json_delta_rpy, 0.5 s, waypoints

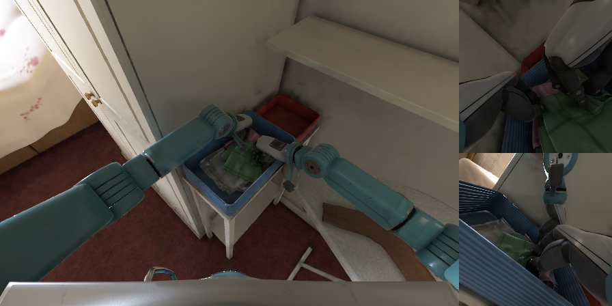R 497 -90 883, 26 26 -93, 66 65 37, 0, tips 14 39 125, 22 50 126, 3 47 125. L 572 -48 880, 7 -7 -99, -83 54 -10, 0, tips 21 -38 123, 19 -53 125, 6 -45 124. Base. Head 0 54. Camera 115 0 1437, 58 0 -81, 0 -100 0

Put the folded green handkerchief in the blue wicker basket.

{"right": {"position": {"x": 4.5, "y": -7.2, "z": 2.4}, "rotation": {"roll": 0.0, "pitch": 0.0, "yaw": 2.9}, "thumb": {"thumb_x": 4.8, "thumb_y": 33.2, "thumb_z": -16.7}, "index": {"index_x": -3.4, "index_y": -21.7, "index_z": -10.4}, "middle": {"middle_x": 2.7, "middle_y": -10.8, "middle_z": -6.4}}, "left": {"position": {"x": 2.3, "y": -3.3, "z": 2.9}, "rotation": {"roll": 0.0, "pitch": 0.0, "yaw": -0.5}, "thumb": {"thumb_x": -2.2, "thumb_y": -25.7, "thumb_z": -12.0}, "index": {"index_x": 0.3, "index_y": 19.2, "index_z": -9.2}, "middle": {"middle_x": -0.7, "middle_y": 8.5, "middle_z": -5.1}}, "base": {"forward": -0.1, "left": -0.2, "turn_left": 0.0}}
